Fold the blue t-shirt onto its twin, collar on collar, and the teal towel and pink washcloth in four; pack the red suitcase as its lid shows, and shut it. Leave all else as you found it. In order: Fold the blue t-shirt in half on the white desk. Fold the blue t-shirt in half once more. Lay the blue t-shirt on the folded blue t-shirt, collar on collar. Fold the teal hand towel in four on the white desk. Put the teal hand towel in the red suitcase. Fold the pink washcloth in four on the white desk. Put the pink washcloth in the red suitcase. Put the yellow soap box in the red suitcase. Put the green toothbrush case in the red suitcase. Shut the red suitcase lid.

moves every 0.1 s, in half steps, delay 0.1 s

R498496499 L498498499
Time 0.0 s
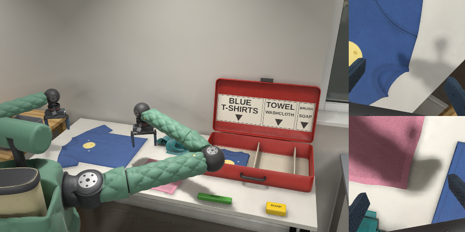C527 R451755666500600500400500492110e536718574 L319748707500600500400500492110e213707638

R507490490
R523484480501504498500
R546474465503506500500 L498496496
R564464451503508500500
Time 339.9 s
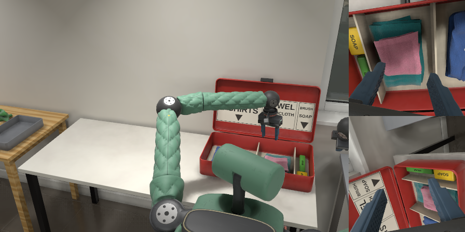C527 R679706584523571567478571433059e736699447 L613728636511599503424506565060e482672610

L406480482501516496500e411512496
L408480483501516496500e412516494
L410482483502516494500e413518492
L408482483502516494500e408522489
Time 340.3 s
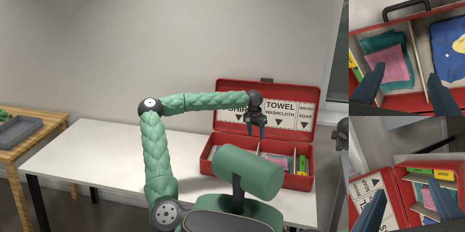C527 R679706584523571567478571433059e736699447 L594724632515599504433508574060e461673608

L406484482502516494500e409522484
L408486486502516494500e412526481
L405486486503518492500e407530478
L405490486504520491500e405534474
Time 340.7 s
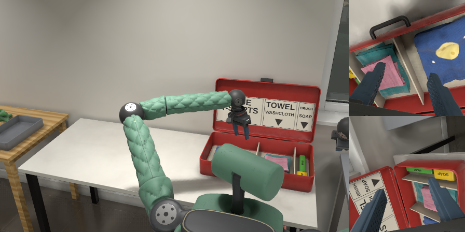C527 R679707584523571567478571433059e736699447 L575722629521598504443509581060e439678603

L407492488507520490500e407536470
L406496489508520489500e405544466
L406496489508522489500e406546462
L408498489508522489500e407548458
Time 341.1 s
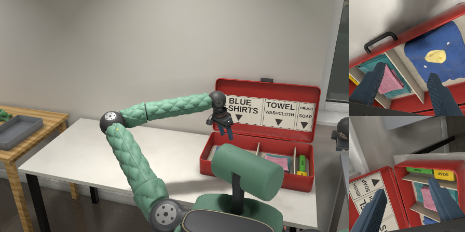C527 R679706584523571567478571433059e736699447 L556721627529596506456508589060e418685595

L408498489508522489500e412548454
L408498489508522489500e413552450
L407498490508522489500e418550446
L406500489507522488500e417554440
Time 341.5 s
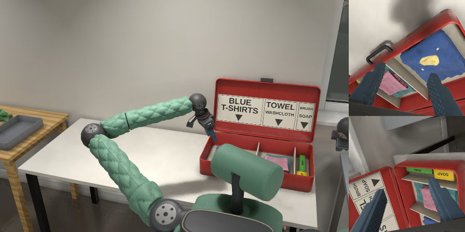C527 R679706584523571567478571433059e736699447 L537721625538592506471505596060e399696583

L411498488506520489500e429546442
L427498490506516492500
L448496493505512494500
L474498495
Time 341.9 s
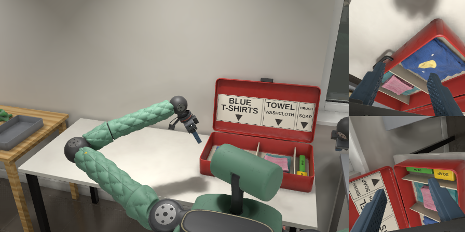C527 R679706584523571567478571433059e736699447 L522721624545589505483503599060e386704572

L490498497501502498500
hold
hold
hold
hold
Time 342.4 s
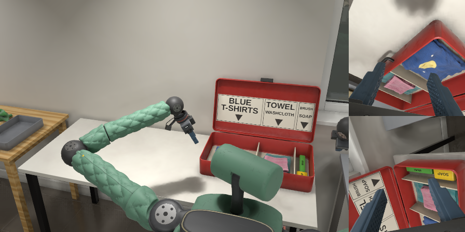C527 R679706584523571567478571433059e736699447 L520721624545589505484502599060e384705570

L501496498
hold
hold
L501498498
hold
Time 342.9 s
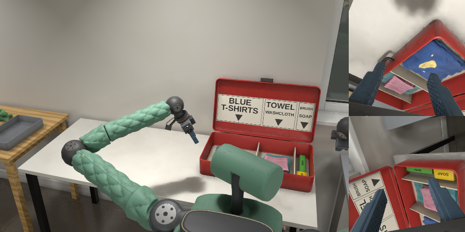C527 R679706584523571567478571433059e736699447 L521721624545589505484502599060e385705571

hold
R492490517504500498497
R484484538507500498500
R474476565512500497497
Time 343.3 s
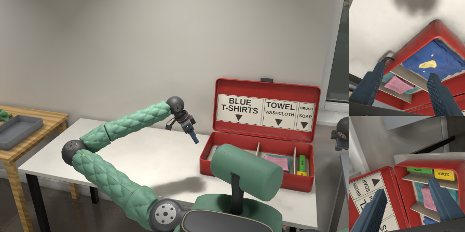C527 R678705587523569568478572434056e735697451 L521721624545589505484502599060e385704571

R467468580516500495497
R463464590518500493497e482462587
R463462590519500494497e479462584
R463462590519500494500
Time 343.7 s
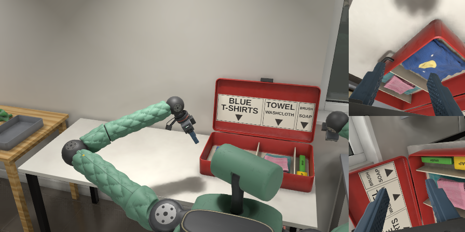C527 R672700604526561575481579442050e732690466 L521721624545589505484502599060e385705571

R464464588519500494500
R466464589519500494500
R464464591519500494500e470478587
R466464589519500494500e466478585
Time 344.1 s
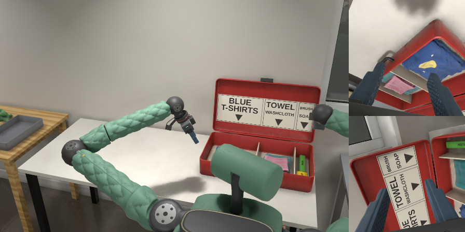C527 R664693623528550582484587453050e727685483 L521721624545589505484502599060e385705571

R466462589520500493500e464480585
R467464588520500493500
R466464589520500493500 L501496496
R468466589520500493500
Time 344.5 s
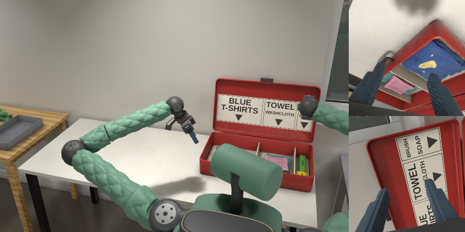C527 R657686642530537588488593465050e719681499 L521721624545589505484502599060e385705571

R470466590522500494500e459498582
R473468590522498494500e456500579
R477470590519500494500e453502580
R488480593
